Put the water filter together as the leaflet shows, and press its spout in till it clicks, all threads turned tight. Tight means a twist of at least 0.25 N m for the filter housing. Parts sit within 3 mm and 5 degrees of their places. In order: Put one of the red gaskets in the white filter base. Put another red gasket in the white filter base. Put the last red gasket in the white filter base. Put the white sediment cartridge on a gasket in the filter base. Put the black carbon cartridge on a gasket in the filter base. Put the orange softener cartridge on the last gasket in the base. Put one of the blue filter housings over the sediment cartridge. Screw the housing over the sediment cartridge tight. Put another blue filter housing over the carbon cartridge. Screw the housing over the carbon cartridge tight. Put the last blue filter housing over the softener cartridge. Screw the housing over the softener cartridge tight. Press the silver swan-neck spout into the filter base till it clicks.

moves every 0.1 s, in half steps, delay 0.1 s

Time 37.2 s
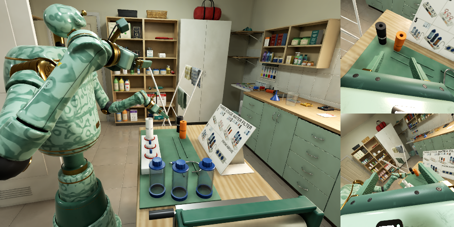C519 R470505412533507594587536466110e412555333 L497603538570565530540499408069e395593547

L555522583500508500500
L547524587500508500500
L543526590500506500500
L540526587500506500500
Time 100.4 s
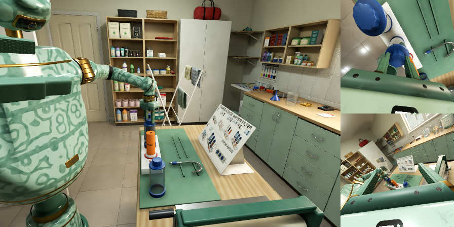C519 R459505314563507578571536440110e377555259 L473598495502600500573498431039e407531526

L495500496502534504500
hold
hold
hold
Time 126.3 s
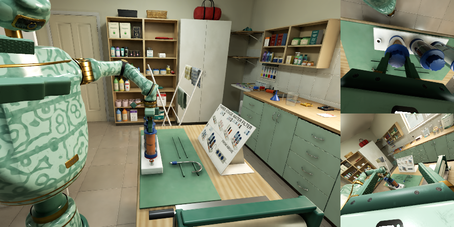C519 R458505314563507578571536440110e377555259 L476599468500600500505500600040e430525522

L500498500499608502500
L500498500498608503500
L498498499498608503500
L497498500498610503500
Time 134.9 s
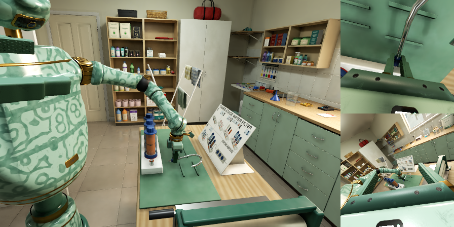C519 R458505314562507578571536440110e377555259 L508636450501600501514501401016e465542492

L495478454505500464500e502486504
L494478455505500464500
L494476455505502464500
L492476457505502464500
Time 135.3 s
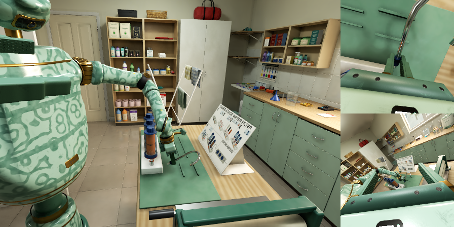C519 R458505314562507578571536440110e377555259 L506631440527596505515501401016e465539493

L492478461505500464500
L486480469505500464500
L479482484505500464500
L474484498505500464500
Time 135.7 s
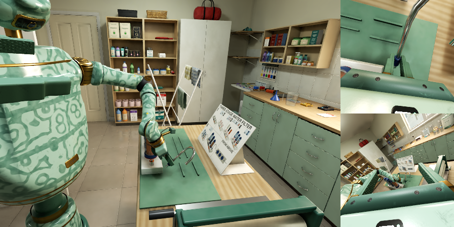C519 R458505314562507578571536440110e377555259 L504627433551586508515501401016e465543491

L469488512505502464500
L463490522505502464500
L460492527505500464500
L460492530505500464500
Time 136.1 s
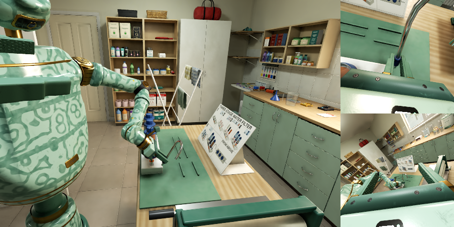C519 R458505314562507578571536440110e377555259 L495624437574566511515500401016e460551494

L460494530505500464500e471540506
L458494529508500463500
L458492529508500463500
L458492529506500465500
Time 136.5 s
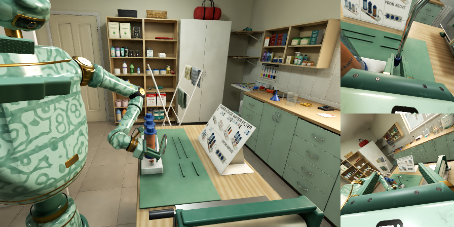C519 R458505314562507578571536440110e377555259 L487622443589543513515500401016e452560496

L461492526506500469500
L469494522505500476500
L483498512504500485500
hold
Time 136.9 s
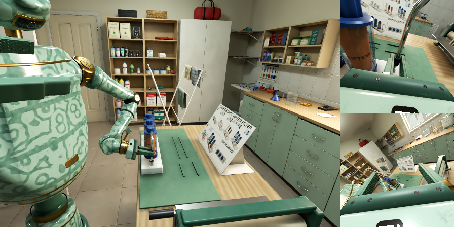C519 R458505314562507578571536440110e377555259 L481621447595526514515500401016e446566497

hold
L499500502
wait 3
L500502500
L500506503499498502500
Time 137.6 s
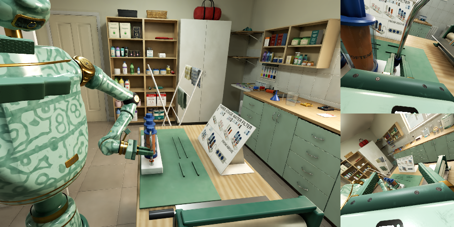C519 R458505314563507578571536440110e377555259 L481621448595526515515500401016e446566497

L499508504
L499510504499498502500
L499510502499498502500
L499510502499498502500
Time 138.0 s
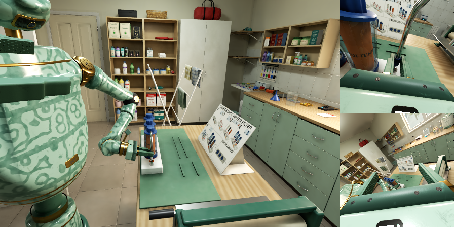C519 R458505314563507578571536440110e377555259 L481623448595527516516500401016e445567497

L499510502
L500508500499500502500
L500508500
L500508500
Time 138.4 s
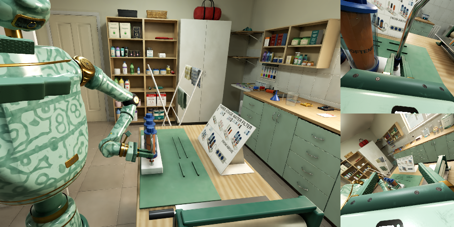C519 R458505314563507578571536440110e377555259 L480625448595528516517499402016e445568496

L499510502
L499510502
L500508500
L500508500
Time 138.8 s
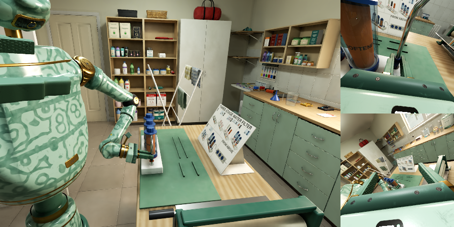C519 R458505314563507578571536440110e377555259 L480627449595528516517499402016e445568495

L498508499e504504491
L498510499
L500506500
L499504502
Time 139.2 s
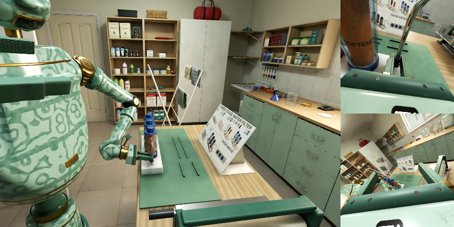C519 R458505314563507578571536440110e377555259 L480629448595528516517499402016e446569494

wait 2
L499506502
L499510502
L499514502
L499520502
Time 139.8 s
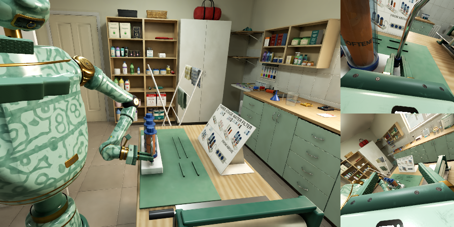C519 R458505314563507578571536440110e377555259 L480629448595527516517499402016e445569494

hold
L499520502
L499520502500500507500
hold
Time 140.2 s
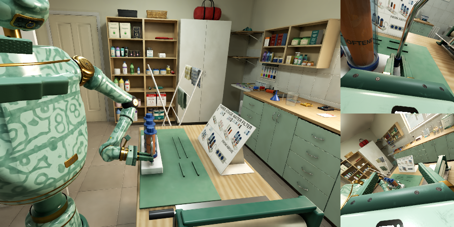C519 R458505314563507578571536440110e377555259 L480630448595525517518499402016e445570493

hold
L500510500
L500502500
L502496501
L502492501
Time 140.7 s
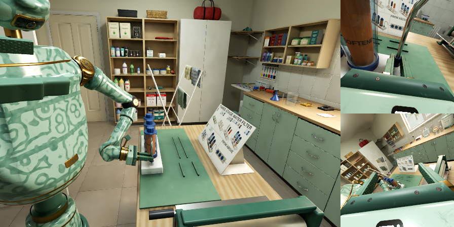C519 R458505314563507578571536440110e377555259 L480630448595527517518499402016e445570494

hold
hold
L500498500500500500500
hold
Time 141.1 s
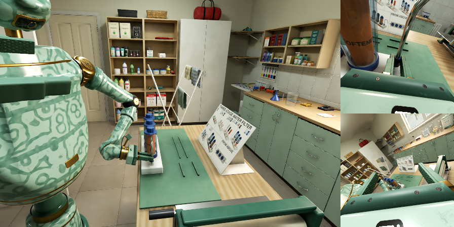C519 R458505314563507578571536440110e377555259 L480630448594529516517499402016e446569494

hold
hold
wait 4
L500500500500500500518
hold
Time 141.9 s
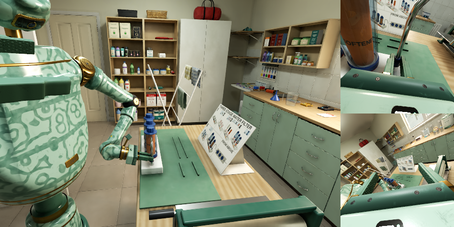C519 R458505314563507578571536440110e377555259 L480630448594529516517499402019e445569494

L497500500500500500504
L487494498
L469488494501500498508
L446476492
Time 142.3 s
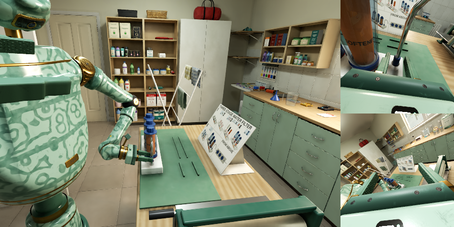C519 R458505314563507578571536440110e377555259 L479629448594529516517499402046e445569495

L427462488500500500504
L430456487
L446460489
L469474494
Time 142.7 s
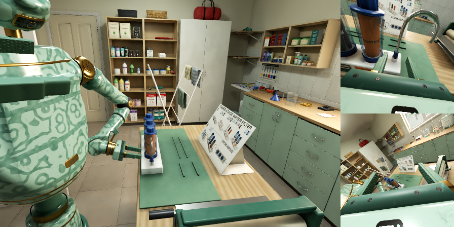C519 R458505314562507578571536440110e377555259 L465621446594529517517500402050e437573498

L488490499
hold
hold
hold
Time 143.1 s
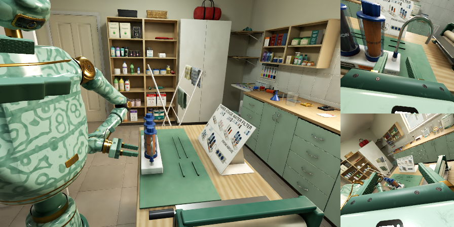C519 R458505314563507578571536440110e377555259 L462619445594528517517500402050e434574499

hold
hold
hold
hold
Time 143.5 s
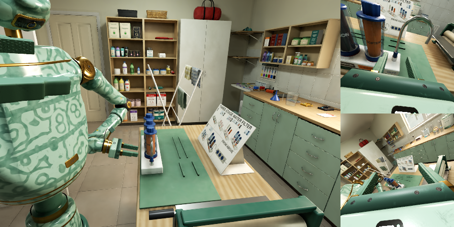C519 R458505314563507578571536440110e377555259 L462619445594528517517500402050e433574499

hold
hold
hold
hold
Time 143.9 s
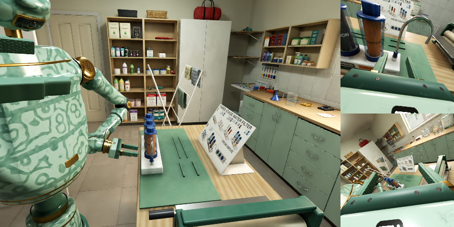C519 R458505314563507578571536440110e377555259 L462619445594528517517500402050e433574499

done
